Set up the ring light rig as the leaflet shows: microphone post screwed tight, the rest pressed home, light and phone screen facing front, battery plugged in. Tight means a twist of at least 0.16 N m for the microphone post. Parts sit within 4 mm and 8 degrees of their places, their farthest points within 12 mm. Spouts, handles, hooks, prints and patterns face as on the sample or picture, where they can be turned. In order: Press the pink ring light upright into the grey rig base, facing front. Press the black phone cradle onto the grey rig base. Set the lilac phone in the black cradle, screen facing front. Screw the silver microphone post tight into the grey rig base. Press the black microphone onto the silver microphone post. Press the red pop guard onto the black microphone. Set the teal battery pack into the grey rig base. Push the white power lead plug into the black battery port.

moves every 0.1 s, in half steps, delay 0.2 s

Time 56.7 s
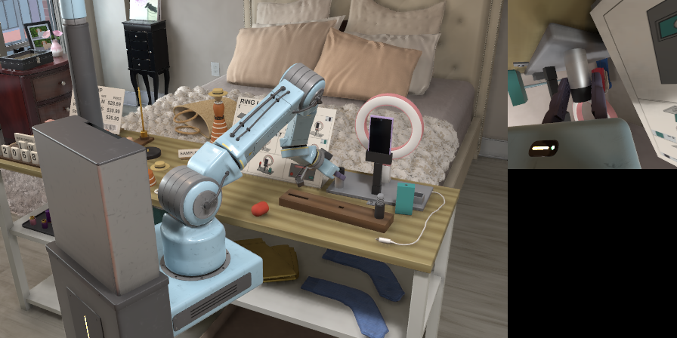C524 R564696661573561531461500592032e528602592

R525500512
R524500514
R515500511
hold
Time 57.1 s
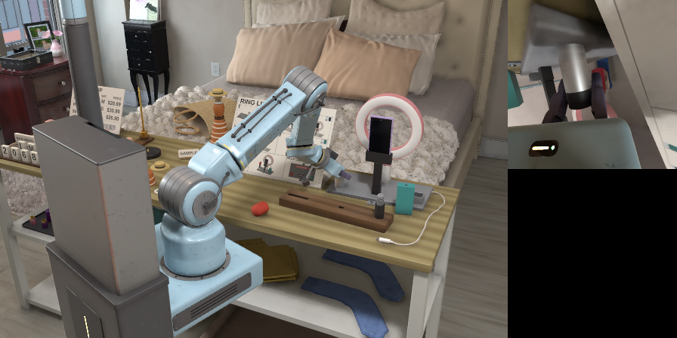C524 R569696663573561530461500592032e529604592

hold
hold
R487500502
R476500502
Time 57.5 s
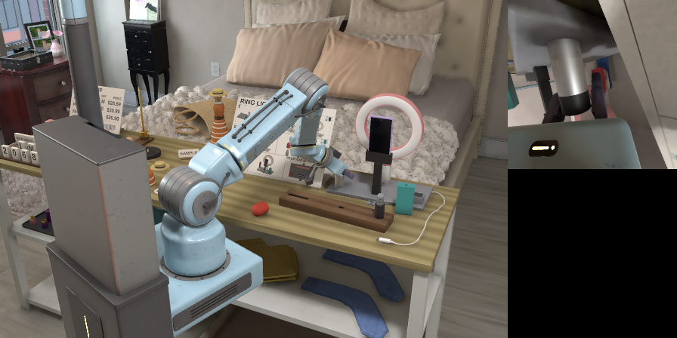C524 R570696664573561530461500592032e529605592

R471500498
R469500494
R467500486
R477498485
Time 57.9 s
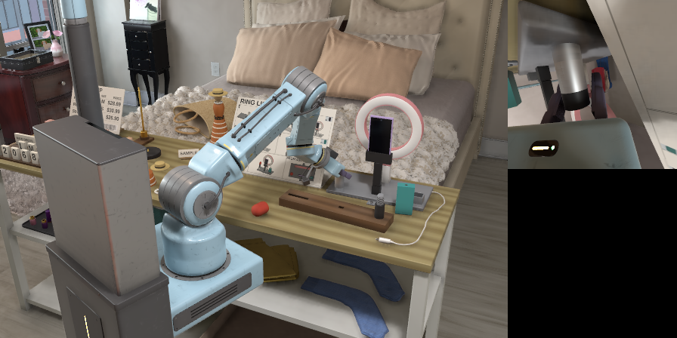C524 R566696663573561531461501592034e528603592

R494498490
R515500497
R528502504
R526502508
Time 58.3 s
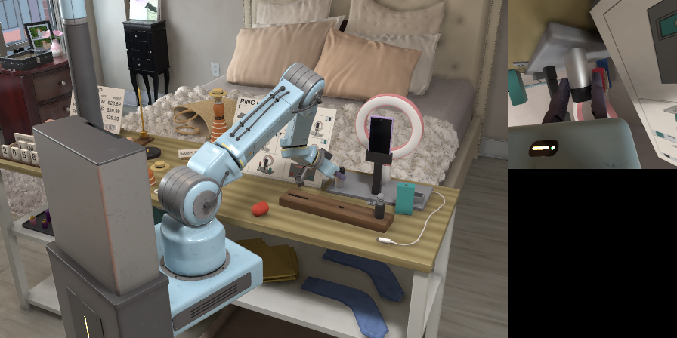C524 R564696661573561531461500592032e527602592

R525500512
R524500514
R515500511
hold
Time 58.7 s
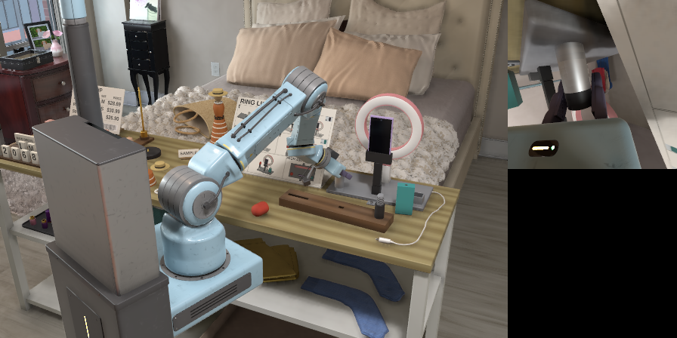C524 R570696663573561530461500592032e529604592

hold
hold
R469496490500490500505
R444492482500480500500
R459488484500476500500
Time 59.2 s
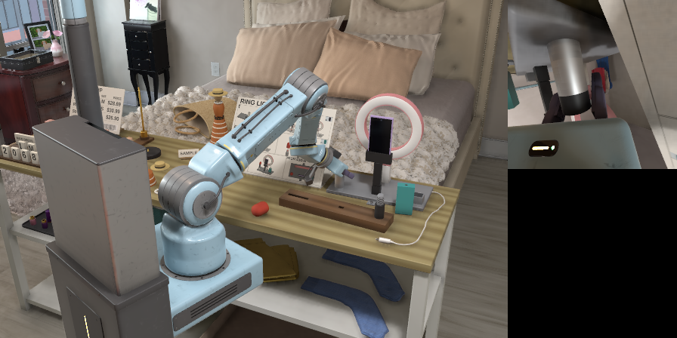C524 R570696663573561531461500592032e529603591

R490492494500482500463
R508494498500512500500
R508498498500542500500
R507500499500556500500
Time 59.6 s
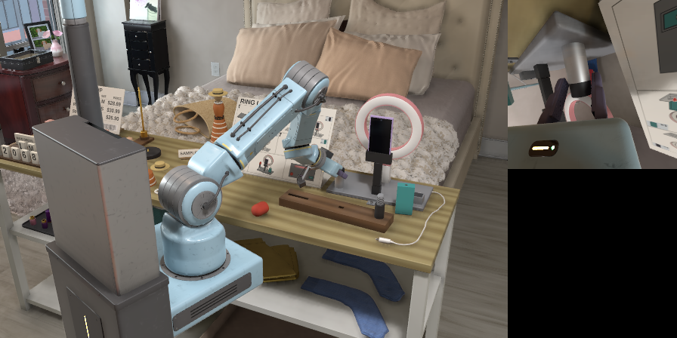C524 R563694660568561540449500586032e528599589

R505500498502550501508
R499500502502512501500
R493500505500470500500
R492498502500448500500
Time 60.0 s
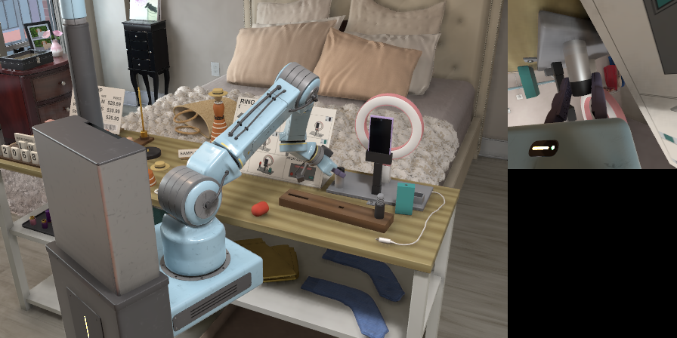C524 R564694661577561516480500598036e524602595

R494500499499450502462
R499500497500490500500
R506500497500534500500
R507502499500554500500
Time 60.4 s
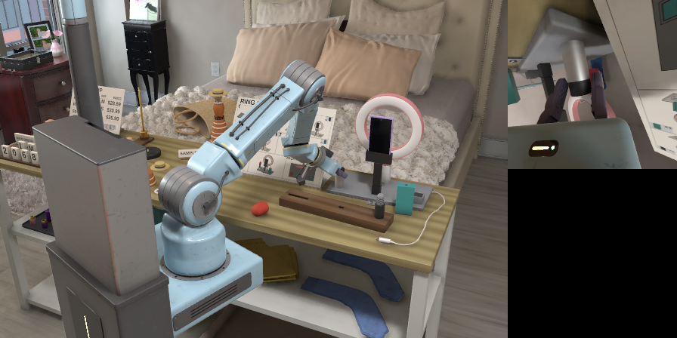C524 R563693660569562539451500587037e528599589

R508500498500554500500
R504500497500534500500
R501500498500514500500
hold
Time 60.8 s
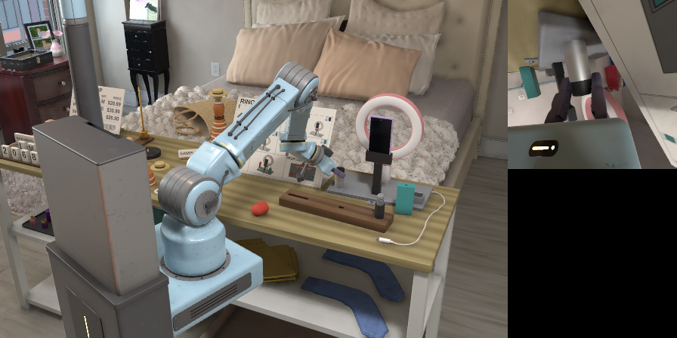C524 R565693660578561513484500599029e522603597

hold
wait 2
R499500502500502500510
R499500502500502500509
hold
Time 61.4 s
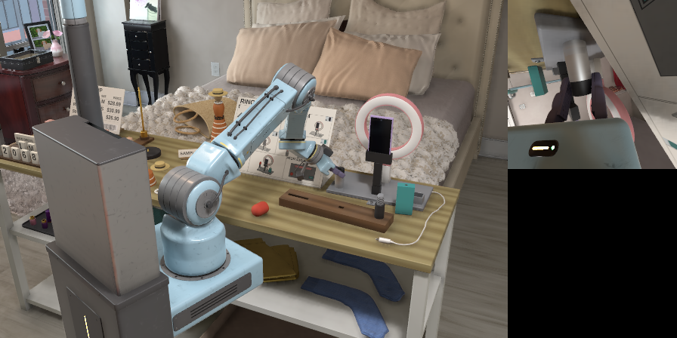C524 R565693660578561512485500599029e522603598

hold
hold
hold
hold
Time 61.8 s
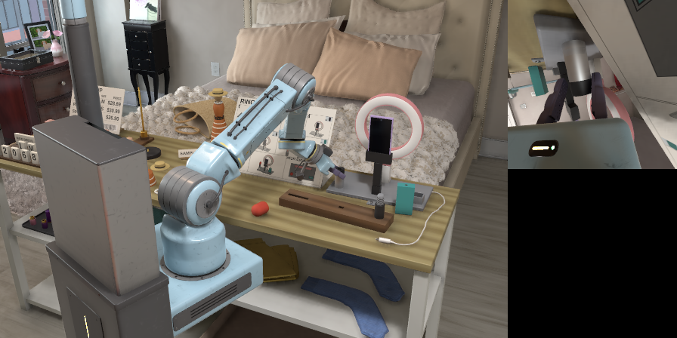C524 R564693660578561511486500599038e522603598

R479484500
R460468498
R448456491499500502500
R456458475498498503503
R482468451498492508500e510448450
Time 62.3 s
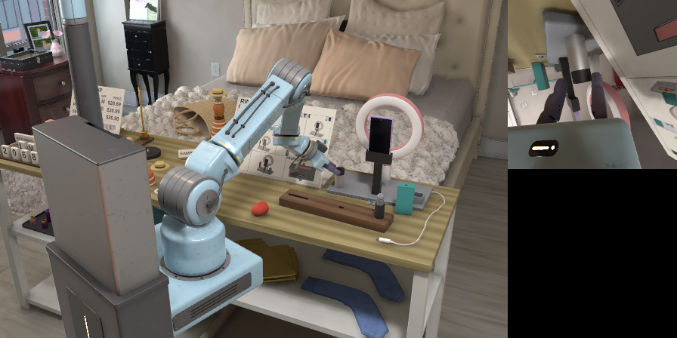C524 R557688660578562511486500599038e518597597

R510480425497488514506e532450426
R530488407495484518500e542450409
R535490398494480519503
R540490389494480519500
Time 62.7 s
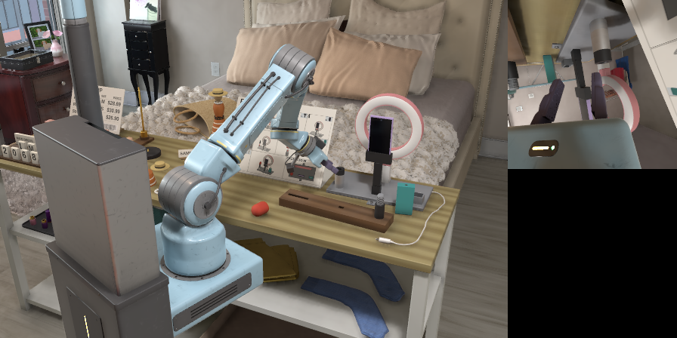C524 R558683645571569515478501598044e523586583

R539490391494482519503
R539490391493482521500
R538492393493482521500
R537496397494482519500
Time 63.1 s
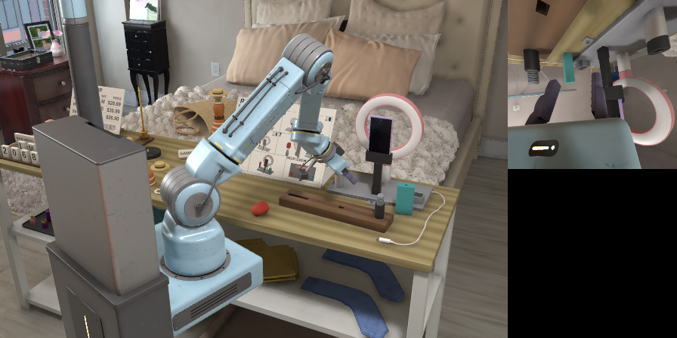C524 R566680621558579521464501593050e529576560

R536502412494484515503
R531514444497488510500
R525524475499494506500
R515520494
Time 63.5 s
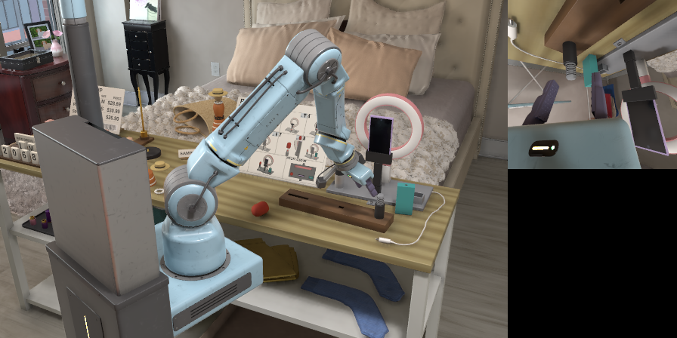C524 R574681603546586524453500588053e530573544

hold
hold
R500500500
hold
hold
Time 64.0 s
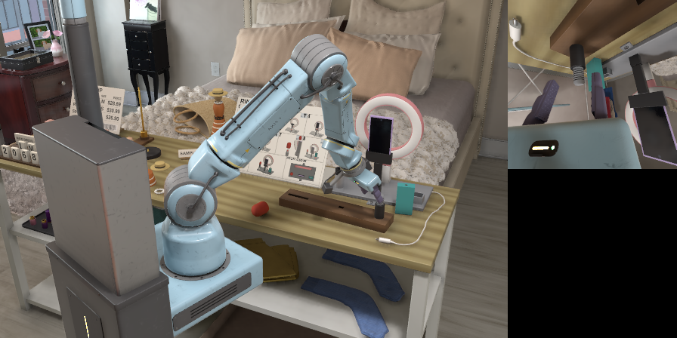C524 R576683602544586524453500588053e532575544

R514516499499500502492
R527534497499500502488
R530546501
R527544506500500500492
R523540508
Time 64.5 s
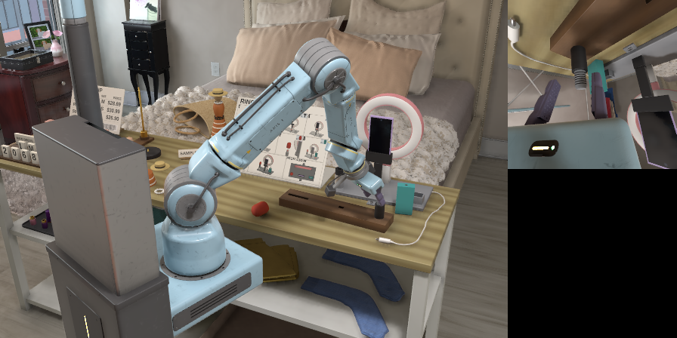C524 R579688602544587523453500588042e537580544

R520536509
R512522502
R505508498501500498462
R502500497
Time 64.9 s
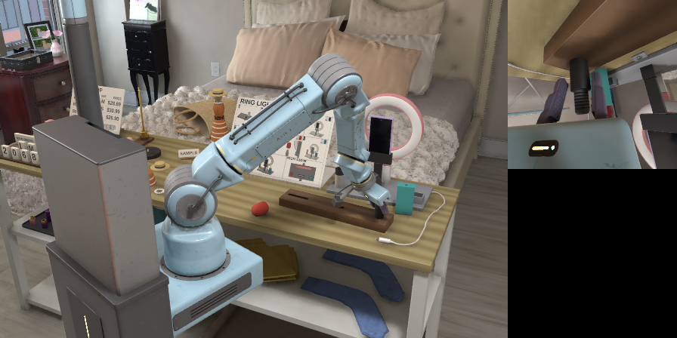C524 R584697604543587523452500588038e542587546

hold
hold
R500474500
R499446502
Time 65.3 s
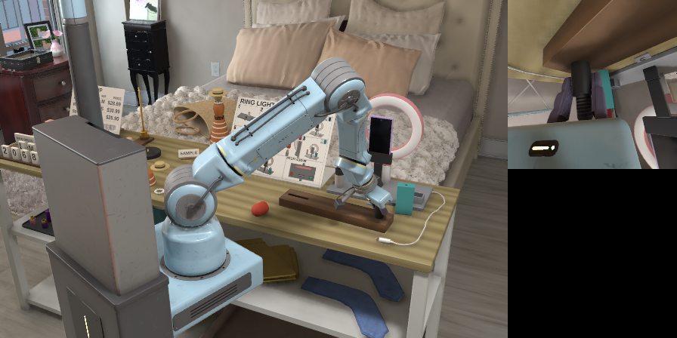C524 R584697603544587524452500588026e543587545

R496430511
R491434525
R481448554500498500500
R471466580500496500500
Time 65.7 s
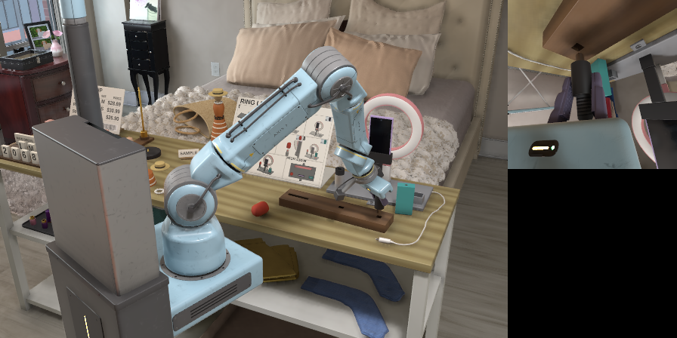C524 R584686605544586524453500588026e534578547

R466476598
R462478600498496499500
R460478604
R462480605500496500500
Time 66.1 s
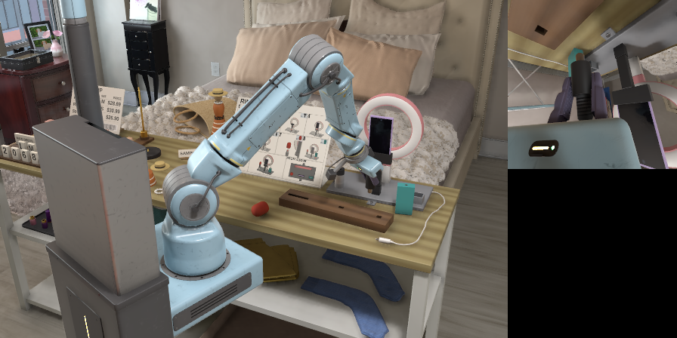C524 R577678622544587525451500587026e530577558

R462478605502494501500
R462480600e491524552
R466488593500496500500e491528552
R470500582e491530552
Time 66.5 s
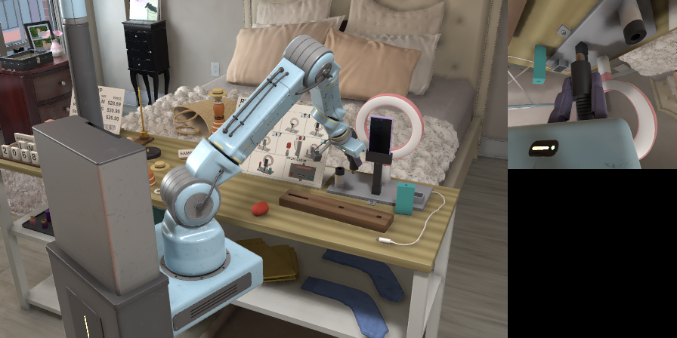C524 R569674645542587526448500585026e527581570

R479516553e495526541
R490526526501498498500
R498520508
hold
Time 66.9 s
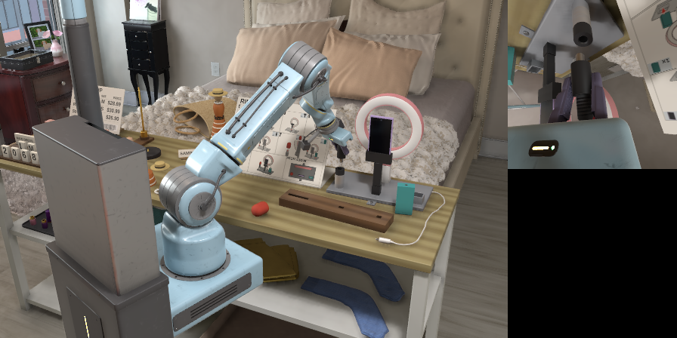C524 R563675660542587527446500584026e526587579

R500500500
hold
hold
hold
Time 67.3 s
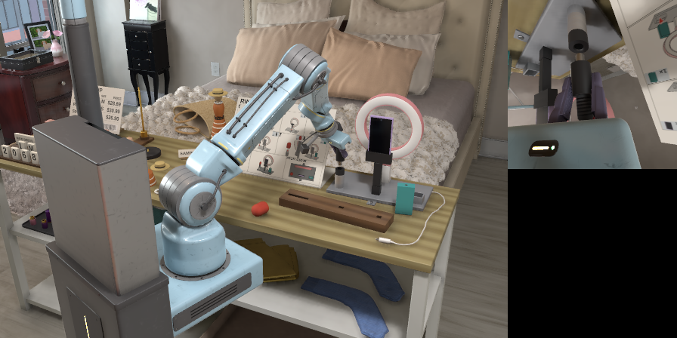C524 R563677660542586527446500584026e526587580

R501510498502500501500
R501520498
R501524498
R500522500
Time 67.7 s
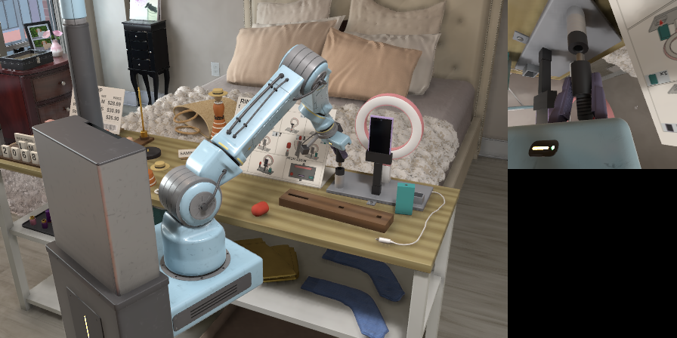C524 R563679660542586528446499584026e527588580

R500522500
R500522500
R500514500
hold
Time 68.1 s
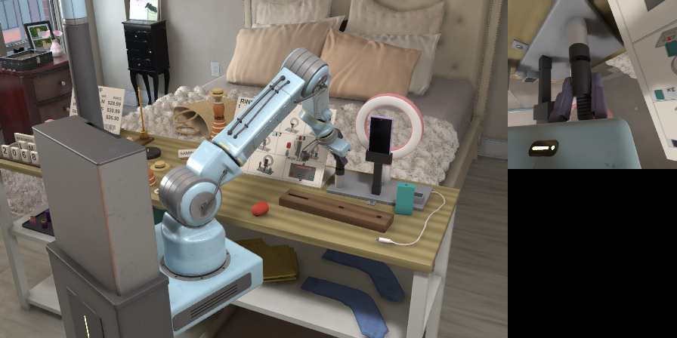C524 R563684660542586528446499584026e528590582

hold
hold
R500516500
R500528500
R500542500
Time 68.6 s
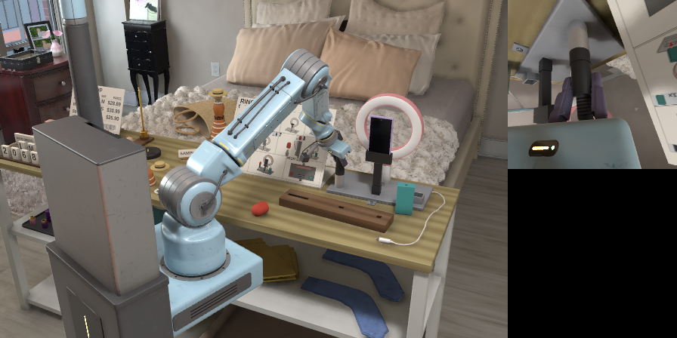C524 R563684660542586528446499584026e528591582

R500552500501500503500
R500556500
hold
hold
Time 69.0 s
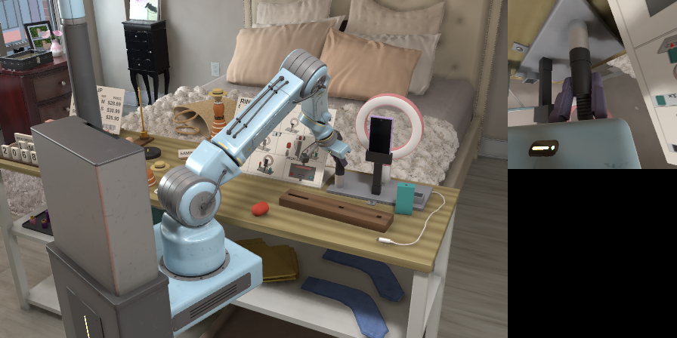C524 R563684660543586528446500584026e527591583

R500540500
R500524500
R500512500
R499502502500500504500
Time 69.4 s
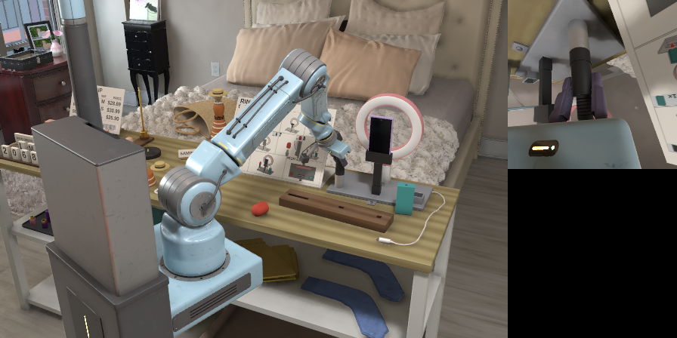C524 R563684660543586528446500584026e527590583

R499498502e511504492
R499496502
hold
hold
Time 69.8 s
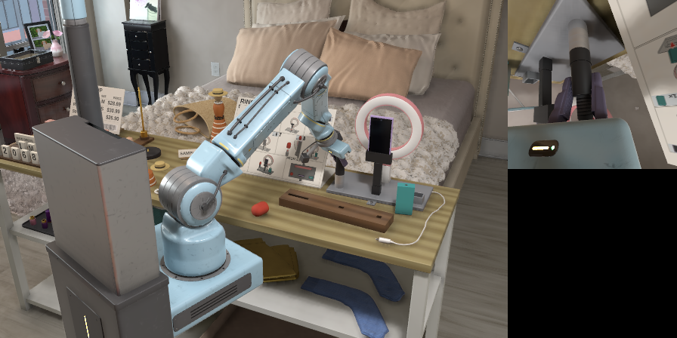C524 R563684660543586528446500584026e528591582

R499496502500500504512
R498496503
hold
R498502499501500503500
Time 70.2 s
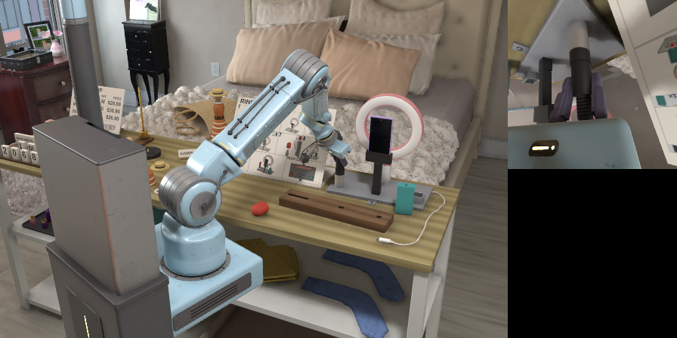C524 R563684660543586528446500584034e528591582

hold
hold
R500500500
hold
hold
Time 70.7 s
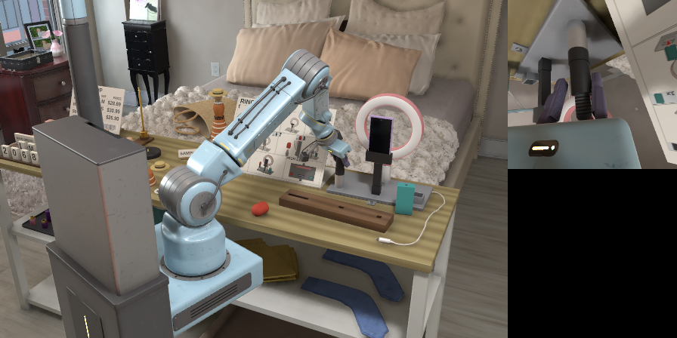C524 R563684660542587528446499584038e528591581

R488476493
R475452488
R465430480
R459430475499500502503
R443452466498498503500
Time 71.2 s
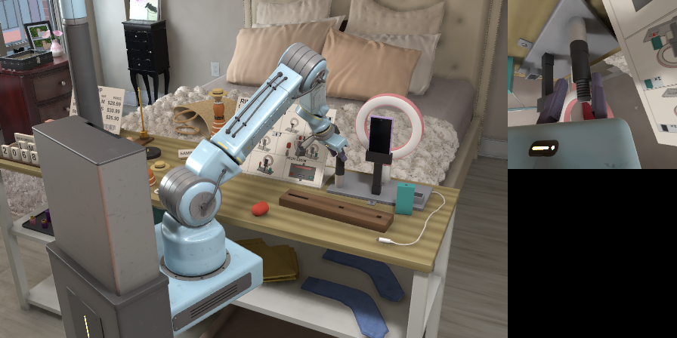C524 R558675658542586528446499584038e524583578

R429484460495496504507
R413514455493492508500e476470482
R400530448491490511504e480476486
R396538444490492510500e479478493
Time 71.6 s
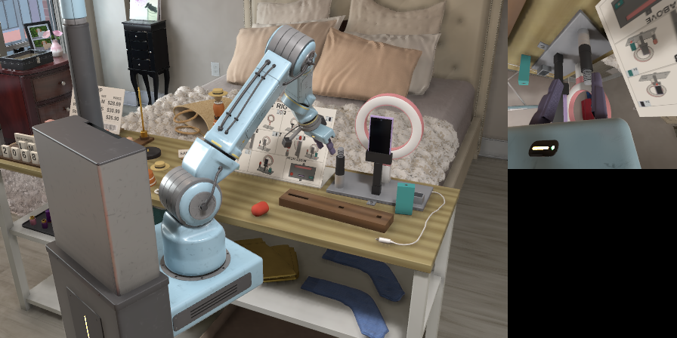C524 R543670650538589527443499582046e517573572

R394538445490492510505
R396538444491490511500
R397538442491490511504
R396538444490490510500
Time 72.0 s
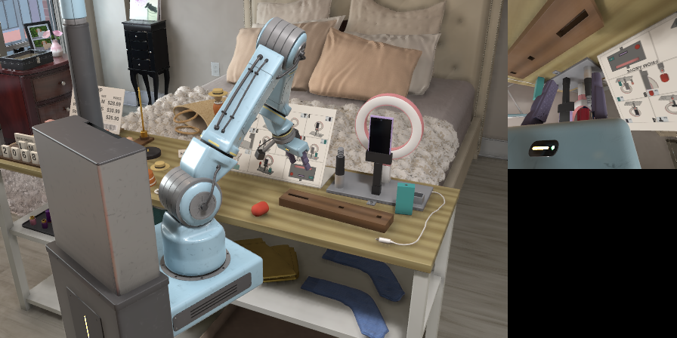C524 R521678637529593523438500578055e512569572

R397540446490492510504
R401542447491492511500e491510525
R410542452491492511500
R442544469493494508500
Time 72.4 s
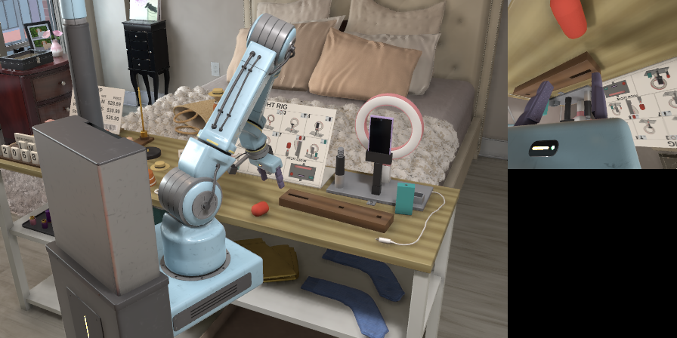C524 R498686625521596518433500574063e507568576

R470544488
R490530497499498502500
hold
hold
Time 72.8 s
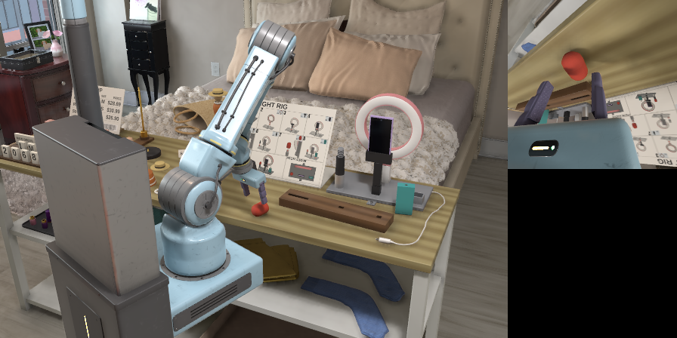C524 R490695621517597516431500572063e509574583

hold
R500500500
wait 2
R510524499500500500491
R520546497500500500486
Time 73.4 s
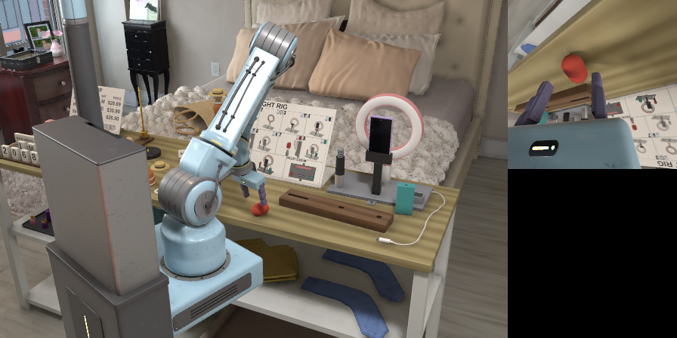C524 R490695621517597516431500572063e509574583

R521556500
R513548501500500500491
R509530500
R505512498500500500460
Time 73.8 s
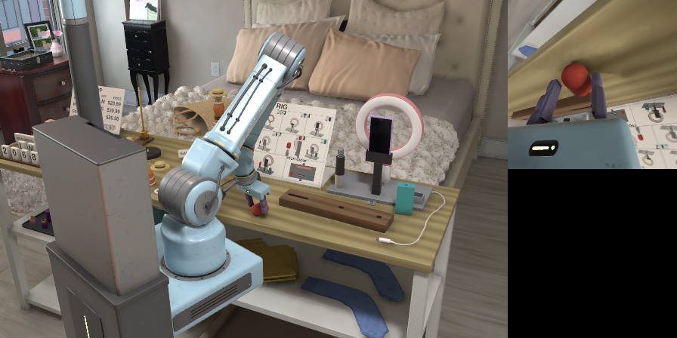C524 R494705621516597516430500572047e515583588

R501502498500500500460
R501500498500500500460
hold
hold
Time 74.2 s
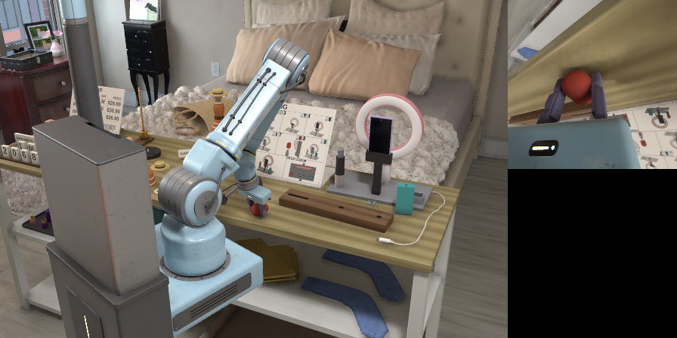C524 R494707621516597516430500572037e517585588

hold
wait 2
R502470501498498499500
R504442500495496497500
R511444501487488495500
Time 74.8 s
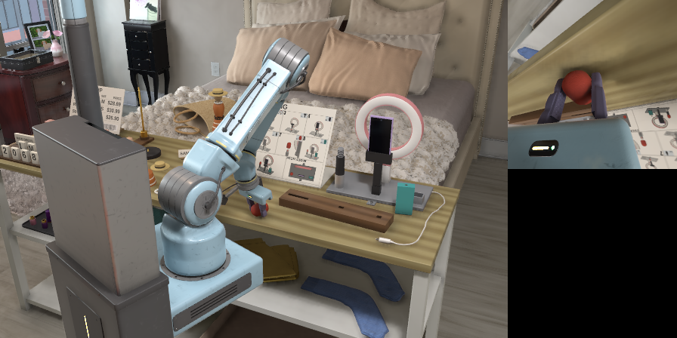C524 R495704621517597515430501572037e515582587

R519460506480482495500
R521468507476478493500
R524472507473474491500
R526478508468472491500e508508502
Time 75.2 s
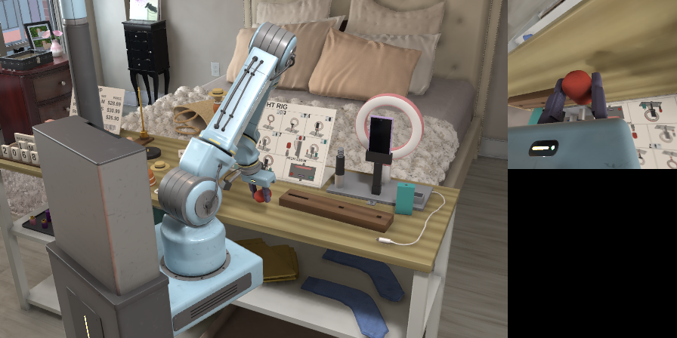C524 R498694621519598505423512562037e508573583

R527478509465470492500e511514509
R534474510462466490500e497510517
R537470512459460488500e484508525
R541470512455458486500e478510531
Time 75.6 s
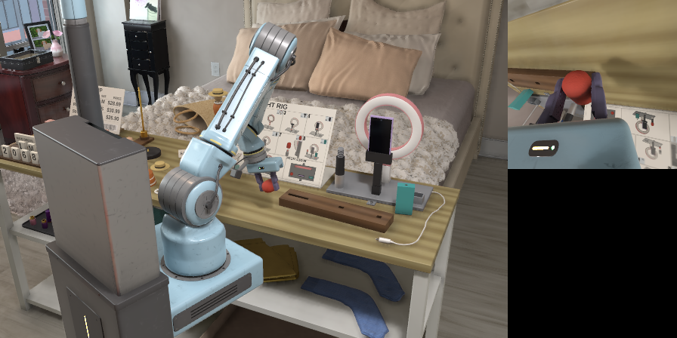C524 R504689623527595486413530538037e508575584

R541468512455458486500e474512534
R541466514455458486500e470512533
R542466515455458486500
R544466516455458486500
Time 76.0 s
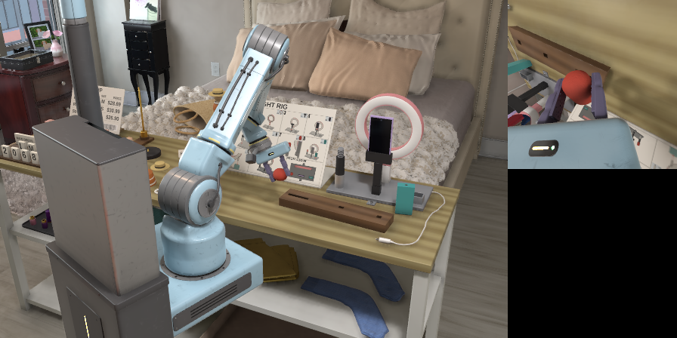C524 R513681626543584466411545497037e503577591

R547466518455458486500
R550464521455458486500
R555464524455458486500
R562462528455458486500
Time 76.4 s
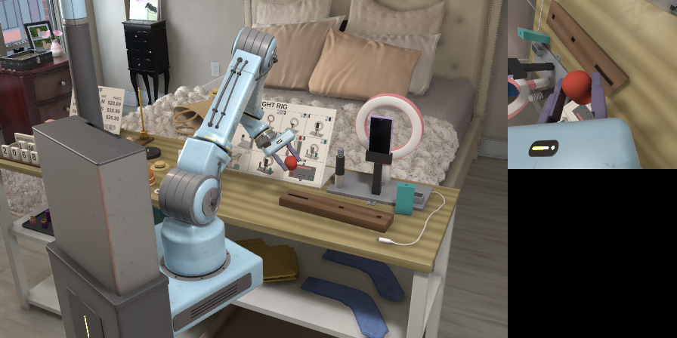C524 R523674630562565457423545456037e496579598

R567460531455458486500
R573460537457458487500
R584460543457458487500e496514516
R595462547457458487500e507518513
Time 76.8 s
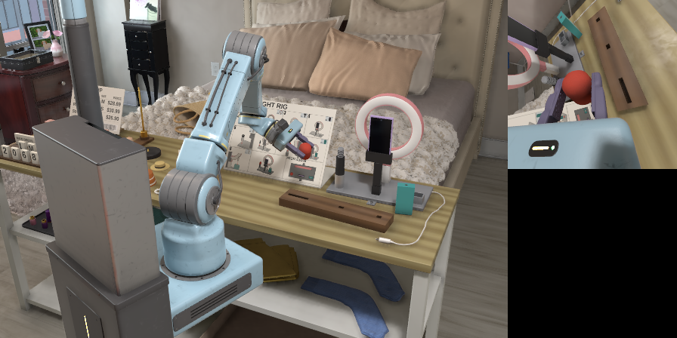C524 R537665637581544461445531422037e490582602

R602462551459460488500e512520511
R596472550465466489500e517524510
R581486543474474492500
R553512528484484496500
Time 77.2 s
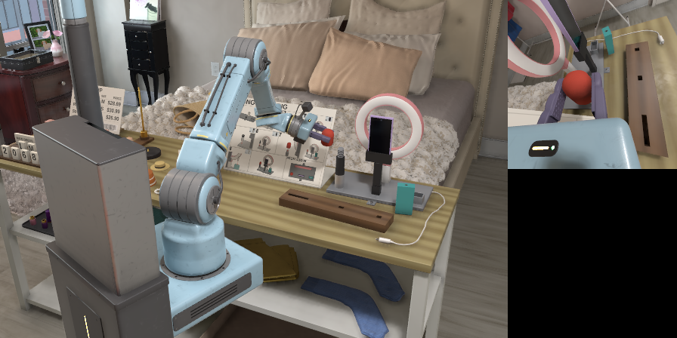C524 R558657647593526474471508405037e493586605

R527528513492490498500
R511524504
hold
hold
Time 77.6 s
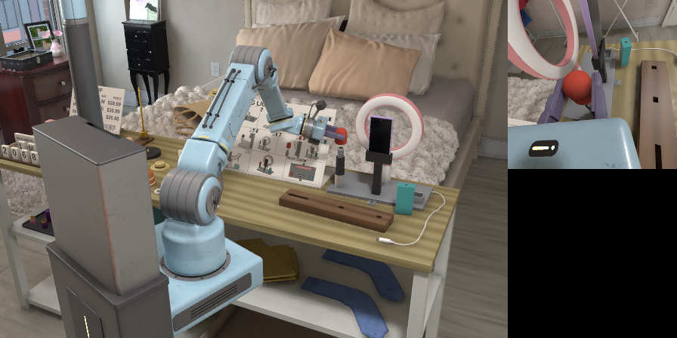C524 R565660651596522480479500402037e495591608

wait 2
R498510499
R497522501
R499526502
R500526500
